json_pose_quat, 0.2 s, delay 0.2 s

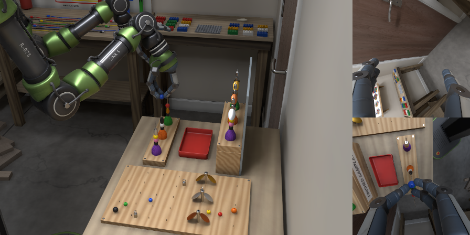R 541 -84 184, -5 3 -100, -80 59 6, 5, tips 0 -12 146, 12 13 147, -12 7 146. L 642 222 226, 83 0 -56, -56 0 -83, 126, tips 0 75 145, 12 -74 147, -12 -74 147. Base. Camera 126 -1176 826, 33 78 -53, 92 -40 -1
{"right": {"position": [0.541, -0.084, 0.184], "rotation": [0.014, 0.450, -0.893, -0.024], "gripper": 0.005, "thumb": [0.000, -0.012, 0.146], "index": [0.012, 0.013, 0.147], "middle": [-0.012, 0.007, 0.146]}, "left": {"position": [0.642, 0.222, 0.226], "rotation": [0.330, -0.625, 0.625, -0.331], "gripper": 0.126, "thumb": [0.000, 0.075, 0.145], "index": [0.012, -0.074, 0.147], "middle": [-0.012, -0.074, 0.147]}, "base": [0.000, 0.000, 0.000]}

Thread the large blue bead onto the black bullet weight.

{"right": {"position": [0.541, -0.083, 0.180], "rotation": [0.013, 0.450, -0.893, -0.026], "gripper": 0.000, "thumb": [0.000, -0.008, 0.145], "index": [0.012, 0.009, 0.146]}, "left": {"position": [0.642, 0.221, 0.226]}}
